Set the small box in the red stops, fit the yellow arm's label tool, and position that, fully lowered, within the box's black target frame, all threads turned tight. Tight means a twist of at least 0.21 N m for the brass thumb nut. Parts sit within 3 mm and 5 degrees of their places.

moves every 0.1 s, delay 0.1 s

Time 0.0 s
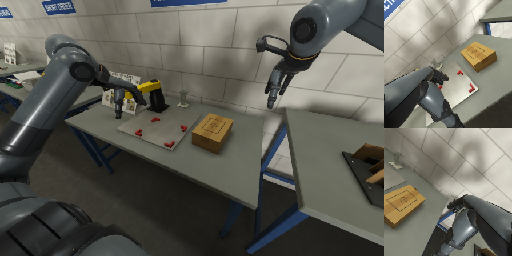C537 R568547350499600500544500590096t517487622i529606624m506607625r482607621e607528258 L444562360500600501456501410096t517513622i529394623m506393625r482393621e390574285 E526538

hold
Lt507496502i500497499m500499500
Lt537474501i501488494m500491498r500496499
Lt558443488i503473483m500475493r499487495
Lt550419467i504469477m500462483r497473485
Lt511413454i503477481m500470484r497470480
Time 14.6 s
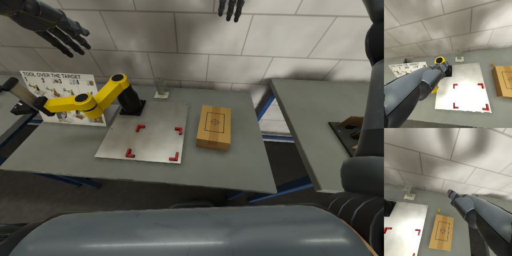C554 R518530363464590476542539582027t558603574i533640600m506652602r478644597e586519303 L433540329536591477535464413028t558397574i533357597m506347601r478356597e386513239 E498555

R519522499491514509500
R525528499488519511500
R528531499486522512500
R528533499486522512500
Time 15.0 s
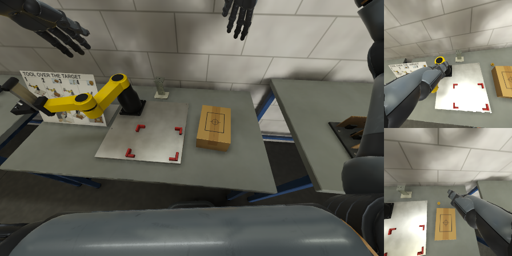C554 R525538362448581474552554566027t558603574i533640600m506652602r478644597e594525301 L433540329536591477535464413028t558397574i533357597m506347601r478356597e386513239 E498555

R528533498486522513500
R527533497485522513500
R528533497485522512500
R528533497486522512500
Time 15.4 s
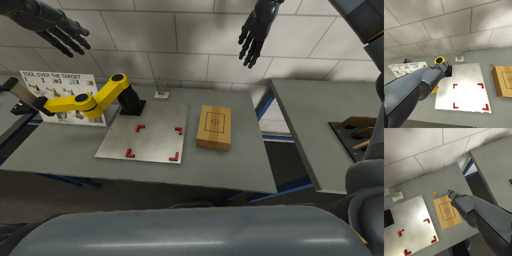C554 R536552361426564480556576534027t558603574i533640600m506652602r478644597e606535295 L433540329536591477535464413028t558397574i533357597m506347601r478356597e386513239 E498555

R526534497486522512500
R524537497487521512500
R520540497488518510500
R515545498491514508500
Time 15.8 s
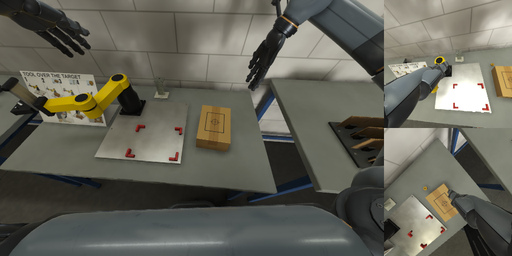C554 R547566361412547495547588499027t558603574i533640600m506652602r478644597e615544286 L433540329536591477535464413028t558397574i533357597m506347601r478356597e386513239 E498555

R510551498493510506500
R505557499495507504500
R501558499497505503500
R500554499498504502500
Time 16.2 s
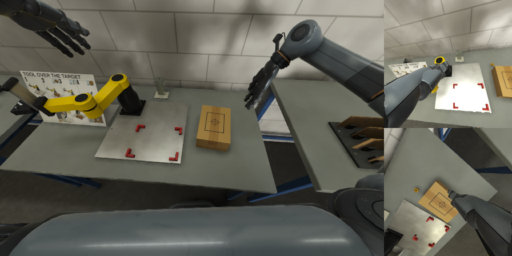C554 R551587361408538506536591482027t558603574i533640600m506652602r478644597e620552280 L433540329536591477535464413028t558397574i533357597m506347601r478356597e386513239 E498555

R501546499498504501500
R500534499e499509500
R500521500499502500500
R500509500
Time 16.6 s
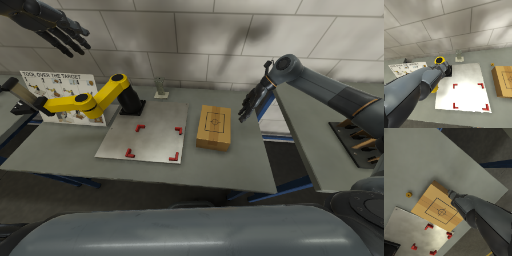C554 R551607360407536509533592477027t558603574i533640600m506652602r478644597e620559279 L433540329535591477535464413028t558397574i533357597m506347601r478356597e386513239 E498555

hold
R500500500
hold
hold
L499500500500500499500
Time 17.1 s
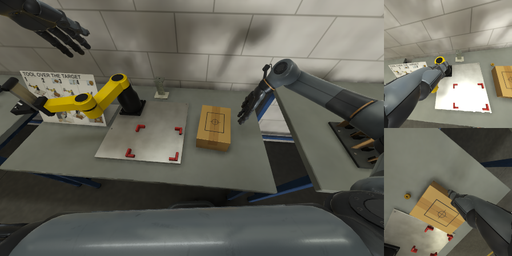C554 R551610361407536510533592477027t558603574i533640600m506652602r478644597e620560279 L433540329535591477535464413028t558397574i533357597m506347601r478356597e386513239 E498555

L498501501500498497500
L496502503501496494500
L495504505501495491500
L494506507501494487500
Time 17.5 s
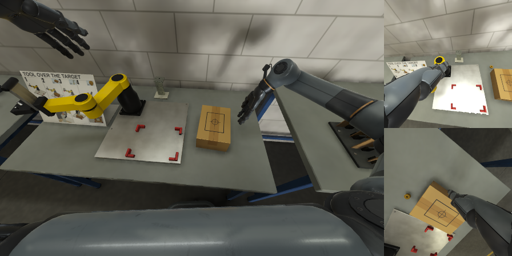C554 R551610361407536510533592477027t558603574i533640600m506652602r478644597e619560279 L432540330542588479536463414028t558397574i533357597m506347601r478356597e384515239 E498555

Ri500500499 L495508510500493484500
L497511512499492482500e489524502
Ri500500499 L502514514499492479500e488531508
Ri501504495 L510515517498493476500e488537512
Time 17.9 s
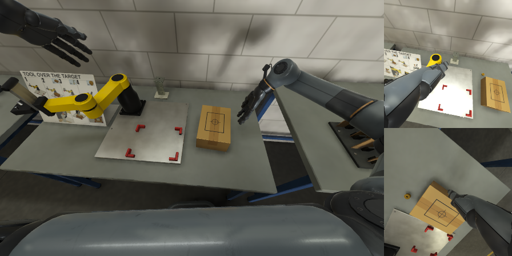C554 R551609361407536510533592477026t558603574i533638602m506652602r478644597e620560279 L431544335564575485535454419028t558397574i533357597m506347601r478356597e380524239 E498555

L516519520495494475500e490541518
L527520522494496474500e494541525
L537521523492497474500e498541528
L541522525489496477500e503535533
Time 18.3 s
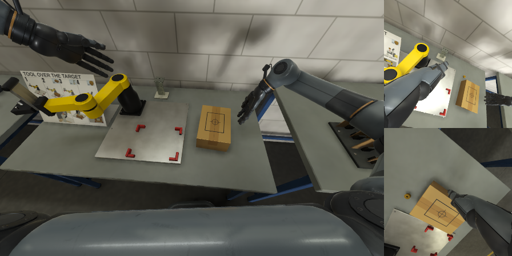C554 R552610361407536510533592477026t558603574i533639601m506652602r478644597e620560279 L440551344588545486520437425028t558397574i533357597m506347601r478356597e376541247 E498555

L543524527486495482500e508529537
L547527526485495486500e511523537
L552529524484496489500e515516539
L555531521484497492500e518511539
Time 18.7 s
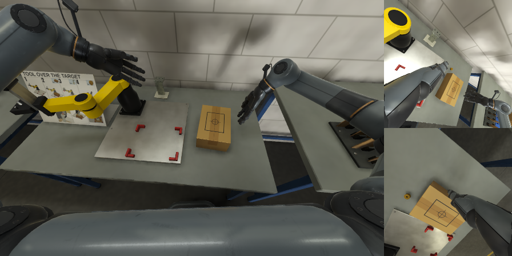C554 R551609360407536510533592477026t558603574i533640601m506652602r478644597e620559279 L459561355597517485505420441028t558397574i533357597m506347601r478356597e379553262 E498555

L556533517484497496500e521506539
L557535513484497500500e523504537
L556535508485497503500e525498536
L555536504487498506500e526495533
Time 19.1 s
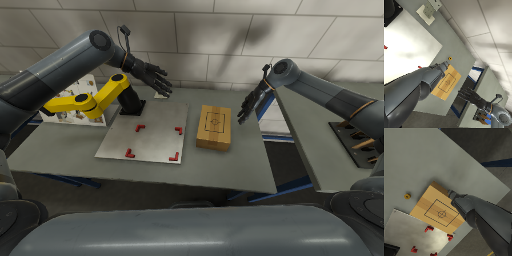C554 R551610361407536510533592477026t558603574i533640601m506652602r478644597e620560279 L484576362599508485501408462028t558397574i533357596m506347601r478356597e388558280 E498555

L550536500489498508500e527490531
L545535498491498509500e526488527
L538533496492498510500e526487524
L531531496494498511500e526487521
